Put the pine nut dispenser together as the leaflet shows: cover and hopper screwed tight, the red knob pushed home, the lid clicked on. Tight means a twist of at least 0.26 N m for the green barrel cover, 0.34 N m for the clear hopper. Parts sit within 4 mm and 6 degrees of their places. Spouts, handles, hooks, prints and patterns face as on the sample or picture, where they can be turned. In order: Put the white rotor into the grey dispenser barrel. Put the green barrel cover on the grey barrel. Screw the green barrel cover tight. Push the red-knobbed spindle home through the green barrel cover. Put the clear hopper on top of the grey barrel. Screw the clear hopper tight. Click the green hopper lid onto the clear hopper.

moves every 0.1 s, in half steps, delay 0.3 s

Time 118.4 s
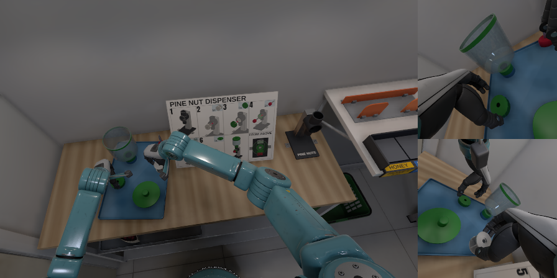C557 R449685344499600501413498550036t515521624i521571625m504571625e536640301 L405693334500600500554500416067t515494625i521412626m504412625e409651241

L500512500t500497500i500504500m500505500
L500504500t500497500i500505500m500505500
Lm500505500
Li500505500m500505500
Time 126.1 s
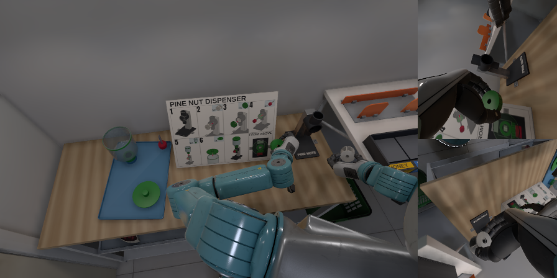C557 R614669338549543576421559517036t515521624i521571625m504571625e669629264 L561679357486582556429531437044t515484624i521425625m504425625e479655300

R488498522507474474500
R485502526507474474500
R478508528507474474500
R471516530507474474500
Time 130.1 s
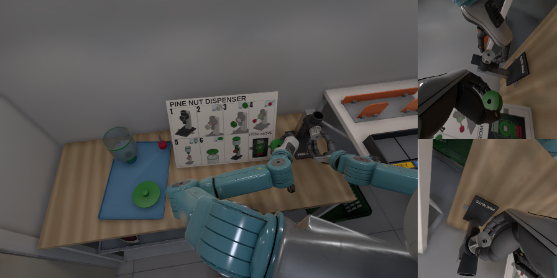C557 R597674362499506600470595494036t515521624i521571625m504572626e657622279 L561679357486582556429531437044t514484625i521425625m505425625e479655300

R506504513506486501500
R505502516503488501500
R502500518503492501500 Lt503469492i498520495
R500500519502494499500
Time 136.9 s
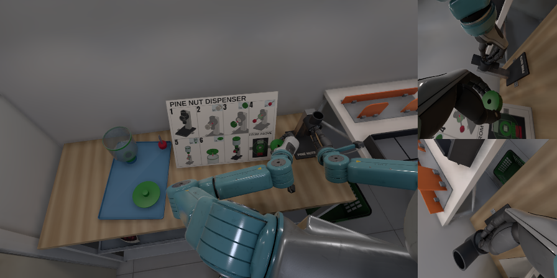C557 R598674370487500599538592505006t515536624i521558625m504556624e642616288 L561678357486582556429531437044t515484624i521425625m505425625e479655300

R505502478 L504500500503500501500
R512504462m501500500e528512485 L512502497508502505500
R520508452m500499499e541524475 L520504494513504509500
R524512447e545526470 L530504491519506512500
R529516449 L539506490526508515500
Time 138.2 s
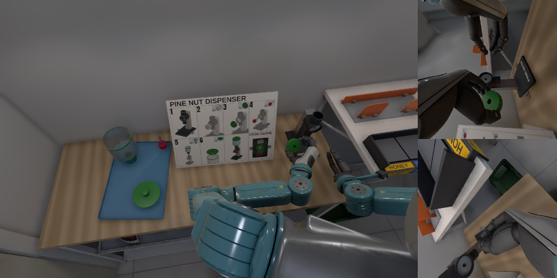C557 R610680347487500599538592505007t515536624i521558625m504558625e660622276 L578678356480551584416535459044t515484624i521425625m505425625e494660299

R532518454 L551496506532510518500e542494518
R532518457 L547496508531510516500
R528514461 L542496507527510516500
R522512467e522510467 L534496505523508514500
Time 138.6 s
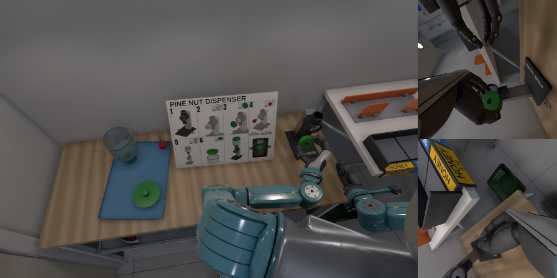C557 R617683337487500599538592505007t515536624i521558625m504558625e666623270 L589676357481526595409531473044t515484624i521425625m505425625e503661301

R517508478e519514469 L523498502515504509500
R510504486e512512478 L514498503508502505500
Re505506490 L506500501
hold
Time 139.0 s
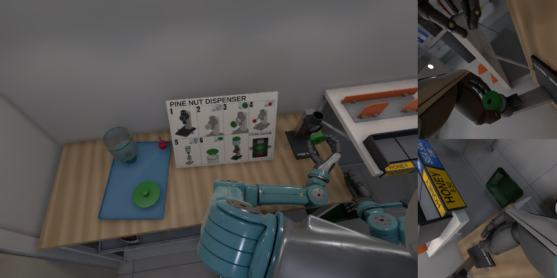C557 R623687329487500599538592505007t515536624i521558625m504558625e672625263 L598674359486504599404525485044t515484624i521425625m505425625e511659303

hold
Lt503470493
hold
L500500500
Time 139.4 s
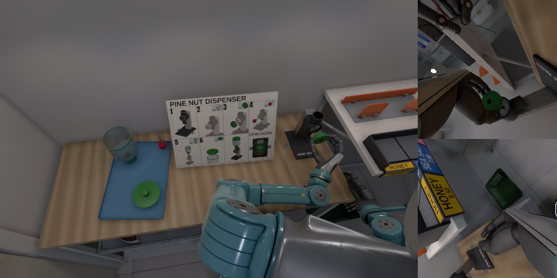C557 R624687327487500599538592505007t515536624i521558625m504558625e673627260 L600674359486500599404524487044t515484624i521425625m505425625e513659304

hold
hold
L500500507
L498500515503500501500
L495502526
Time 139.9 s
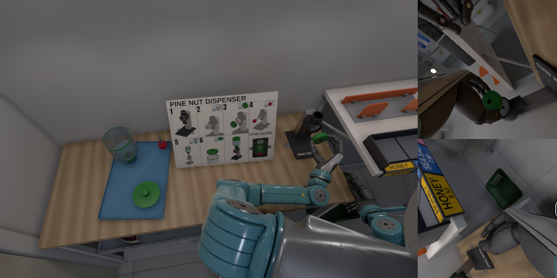C557 R624687327487500599538592505007t515536624i521558625m504558625e673627260 L600674359486501599404524487044t515484624i521425625m505425625e513659304

L496502531
L496500531
L496500524
L497500514
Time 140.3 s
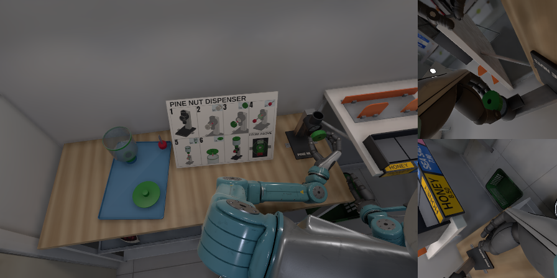C557 R624687327487500599538592505007t515536624i521558625m504558625e673627260 L599674363486499599404523487044t515484624i521425625m505425625e513658305

L500500507
hold
R500502500
hold
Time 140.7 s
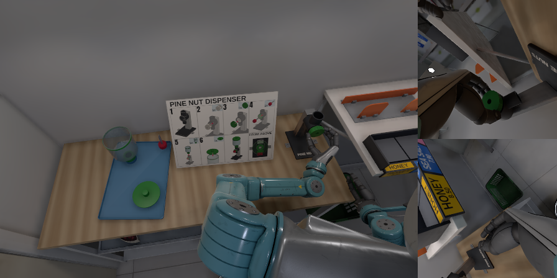C557 R624687327487500599538592505007t515536624i521558625m504558625e673627260 L599674367486499599404524487044t515484624i521426625m505426625e513657307

hold
hold
L499500503494500532500
L498500504491500565500e487486520
L498500504487500586500
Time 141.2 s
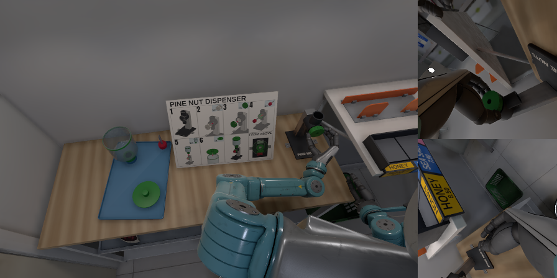C557 R624687327487500599538592505007t515536624i521558625m504558625e673627260 L599674367486499599404524487044t515485624i521426625m505426625e513657307

L498500504485498597500e517468539
R500500500 L498500504484500607500
L498500504485500611500
L498500504483500612500
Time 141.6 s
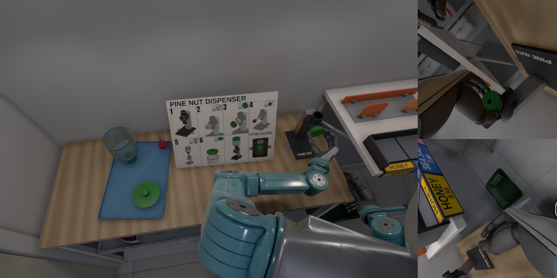C557 R624687327487500599538592505007t515536624i521558625m504558625e673627260 L598674367487499599401494487044t516484624i521426625m505426625e511655310

L498498504481498613500
L497498502482498615500
L497498502484500614500e607438501
L498498504484500602500
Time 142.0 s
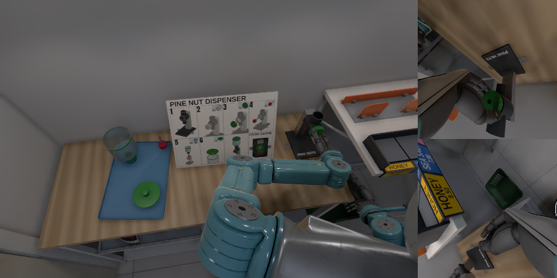C557 R624687327487500599538592505007t515536624i521558625m504558625e673627260 L598675367487499599441420491044t516485624i521426625m505426625e522647317

L498496504487498586500
L498496504492498555500
L499496503496498524500
hold
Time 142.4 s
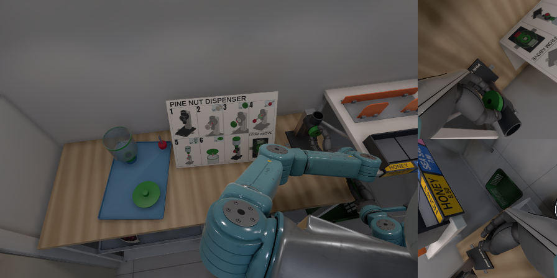C557 R624687327487500599538592505007t515536624i521558625m504558625e673627260 L598674367487499599516401502044t516485624i521426625m505426625e543636317

hold
hold
L499498503501500497500t501481497i500512498m500506499
L499498503502500496500t500497500i500502500m500501500
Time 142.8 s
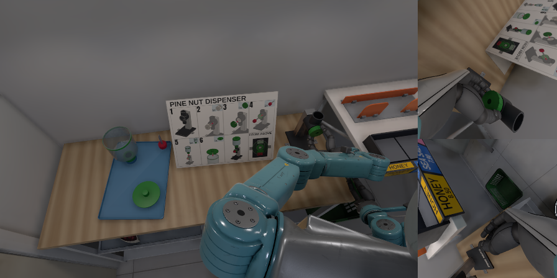C557 R624687327487500599538592505007t515536624i521558625m504558625e673627260 L598674367486500599540409506044t516484624i521426625m504426625e551633312

Lt500501500i500499500m500499500
Lt500501500i500499500m500499500
Lt501502500i500499500m500499500
L499500503501500494500t501502500i500498500m500498500
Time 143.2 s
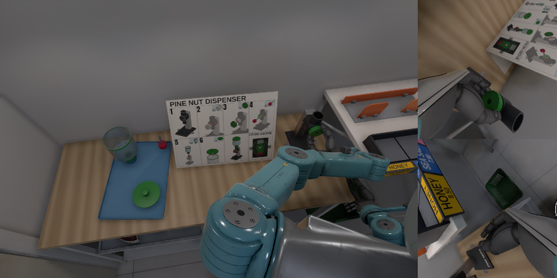C557 R624687327487500599538592505007t515536624i521558625m504558625e673627260 L598674367486500599539408505046t515486624i521424626m504424625e551633313

L499500503504502469500t500506500i500493500m500493500
L498502501508502438500t500505500i500492500m500491500
L500504500513500412500t500503500i500495500m500495500
L502504499516500398500t500500499i500499500e401534526
L502502499517500391500t500499500
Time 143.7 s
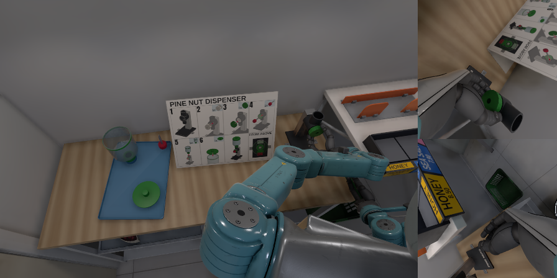C557 R624687327487500599538592505007t515536624i521558625m504558625e673627260 L598674368487499599530405504054t516489624i521420626m504420625e548634315

L502500499515502389500
L502500499515502389500
L502500499517502391500
L503502498518500392500
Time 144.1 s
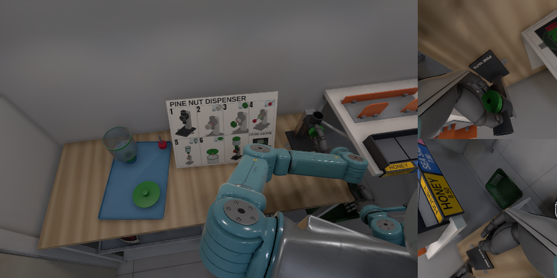C557 R624687327487500599538592505007t515536624i521558625m504558625e673627260 L598674368486499599460408494061t515491624i521415626m504415625e528641320

L503502498517500395500t500498500i500502500m500502500e471540457
L503502498516502405500t500495500i500504500m500505500
L503502498514504421500i500504500m500505500
L503502498508502453500t500496500i500505500m500505500
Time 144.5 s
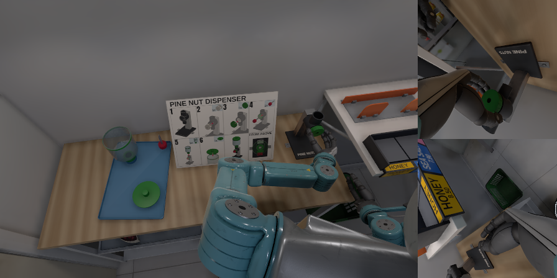C557 R624687327487500599538592505007t515536624i521558625m504558625e673627260 L598674368486500599407467486060t515491624i521416626m504415625e513651314

L502500499502500485500t500501500i500505500m500505500
L500502500497500525500i500505500m500505500
L498502501492500559500i500506500m500505500e489486521
L497500502487498586500i500506500m500502500
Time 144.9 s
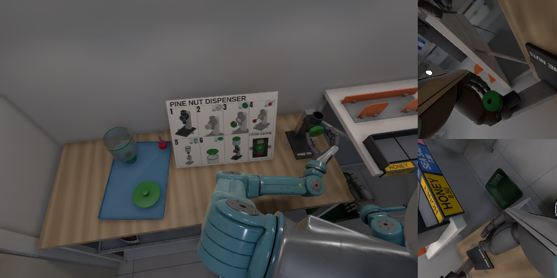C557 R624687327487500599538592505007t515536624i521558625m504558625e673627260 L598674367487500599403520487052t515487624i521419626m504420625e512656308

L497502502484498599500t501491499i500506499m500502499e515466540
L497502502484500607500t501479497i500513497m500506498
L496500500485500611500t502470494i499519495m500509497
L496500500483498612500t502472494
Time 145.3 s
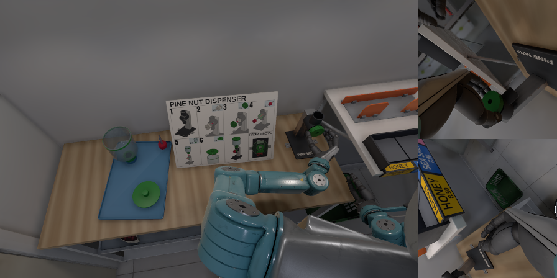C557 R624687327487500599538592505007t515536624i521558625m504558625e673627260 L599674367486499599402486486048t515488624i521425626m504425625e512654311

L497500499483498612500t503471493i499522494m501512497
L497498499483498612500
L497498499482498610500t502475495i500518496m501510498
L497496499484498599500t501489499i500508499m500504499
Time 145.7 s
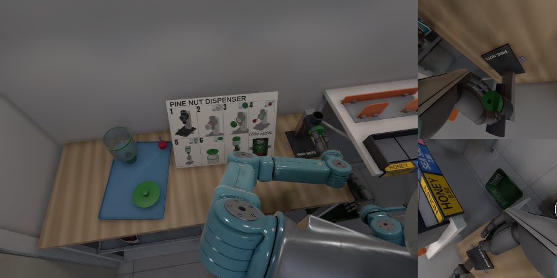C557 R624687327487500599538592505007t515536624i521558625m504558625e673627260 L598674368487499599442419491044t515484624i521425625m504426625e523645319

L497496499486500584500t500500499i500499500m500499500
L498496501492500552500t500501500i499499500m500499500
L498498501498500515500t500502500i499499500m500499500
L500500500504500476500t500502500i500499500m500498500
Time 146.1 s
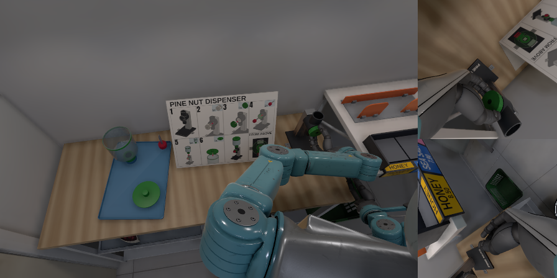C557 R624687327487500599538592505007t515536624i521558625m504558625e673627260 L598674368486499599509400501044t515485624i521426625m504426625e544636316

L500502500509500443500t500504500i500496500m500496500
L501502502512500417500t501505500i500492499m500492499
L501502502515500399500t501503500i500494500m500494500
L500502500517502391500e396538518
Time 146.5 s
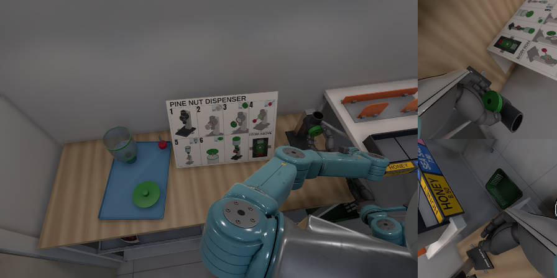C557 R624687327487500599538592505007t515536624i521558625m504558625e673627260 L597674368486499599532405504050t514487624i521422626m504423625e548634314

L500502500517502388500
L502502499515502389500
L503502501517500391500
L503500501518500392500
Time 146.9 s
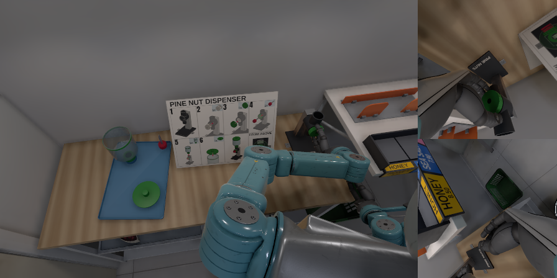C557 R624687327487500599538592505007t515536624i521558625m504558625e673627260 L598674368486499599464407494060t515491624i521415626m504416625e529642320

L502502499518502392500t500497500m500501500e463540460
L502502499515502403500t500493500i500504500m500505500
L502502499515502418500
L503500498510502444500t500495500i500504500m500505500
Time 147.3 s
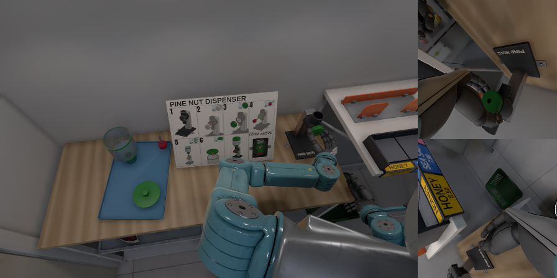C557 R624687327487500599538592505007t515536624i521558625m504558625e673627260 L598674368485500599408463486061t515491624i521415626m504416625e513651314

Lt500501500i500505500m500505500
L500502500497500518500i500505500m500505500
L500502500492500555500i500505500m500505500e490488518
L498502501489498580500i500506500m501500500
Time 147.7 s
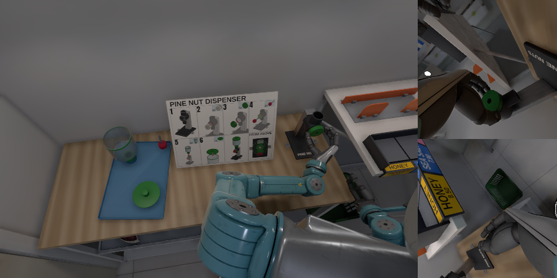C557 R624687327487500599538592505007t515536624i521558625m504558625e673627260 L598674368486500599403518486051t514486624i521419626m504420625e512656308

L497502502487498596500t501492499i500505499m501502499e512470538
L497502502484500607500t501481497i500511497m500506498
L497500502483500612500t502472494i500518495m500510497
L497500499483500612500t502472494i500519495m500510497
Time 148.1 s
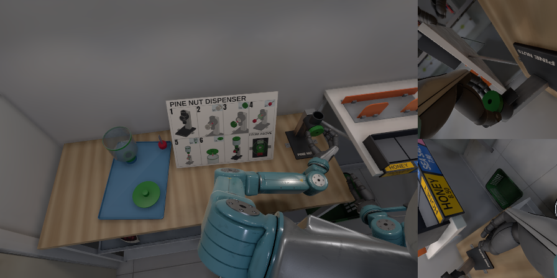C557 R624687327487500599538592505007t515536624i521558625m504558625e673627260 L598674368486499599402490486048t515487624i521424626m504425626e511654311

L497500499483498612500t503472494i499520496m501511498
L497500499483498612500
L497498499482498610500e605442498
L497496499484498602500t503471493m500510497
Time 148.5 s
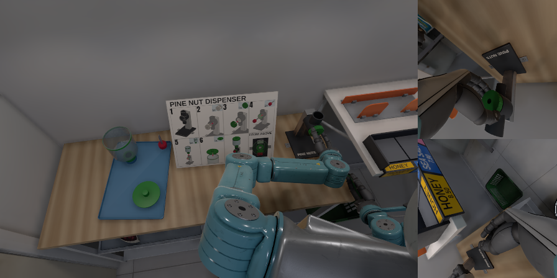C557 R624687327487500599538592505007t515536624i521558625m504558625e673627260 L598674368487499599439421491044t514484624i521425625m504425625e522646318

L498496501487498588500
L498496501490500560500
L498496501495500526500
hold
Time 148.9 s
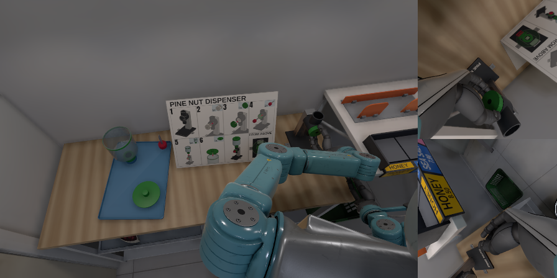C557 R624687327487500599538592505007t515536624i521558625m504558625e673627260 L598674368487499599514401501044t515484624i521425625m504426625e543635317

hold
Lt503473494i500519495
L500498500501500497500t502487498i500509498m501505499
L500498500502500496500t500501500i499500500m500501500
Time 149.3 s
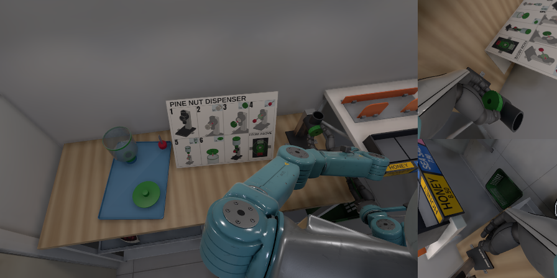C557 R624687327487500599538592505007t515536624i521558625m504558625e673627260 L598674368487500599540409505044t514484624i520425626m503425625e551633313

Li500499500m500499500
Lt500502500i500499500m500499500
L500500500t501502500i500499500m500499500
L500500500500500493500t501503500i500498500m500498500e494496509
L500502500504500469500t501506500i500493500m500492500e468502525
